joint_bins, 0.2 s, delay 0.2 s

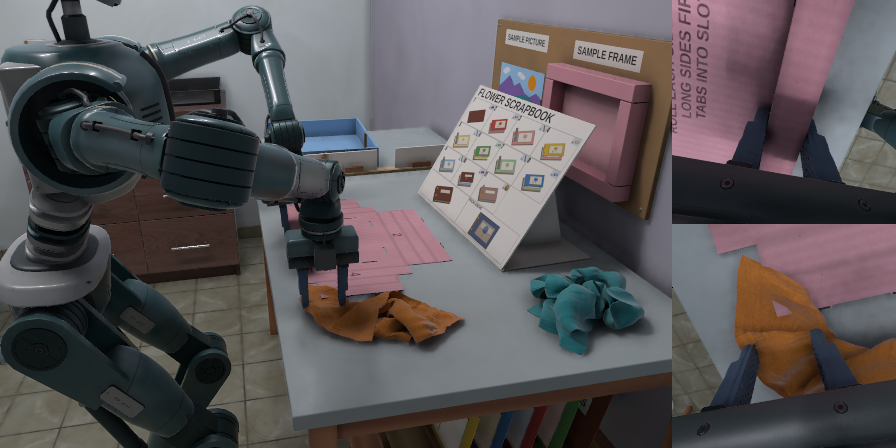R joints 101 61 -122 121 -96 68 -25, 369 -263 21, 0 1 -100, 100 -9 0, 50. L joints 108 10 -128 108 -85 52 -4, 378 29 13, 5 -1 -100, -100 9 -5, 30. Torso joints 344. Base. Camera 204 -1023 503, 22 89 -41, 97 -25 -2

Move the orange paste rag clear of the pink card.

128 128 128 128 128 127 128 116 128 128 128 128 128 128 128 62 128 128 128 128
